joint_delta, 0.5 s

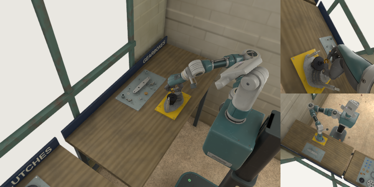R joints 79 84 -77 138 69 -61 26, 415 -215 139, 6 -11 -99, 87 50 0, 7, tips 18 31 107, 18 62 108, 6 44 65, -10 42 58, -22 41 53. Torso joints 649. Base. Camera 64 644 1091, 39 -56 -73, -82 -57 0

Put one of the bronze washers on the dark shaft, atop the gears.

R484503490498480517502493t500503498i501495498m500500500r500499501l501499501 B500500500
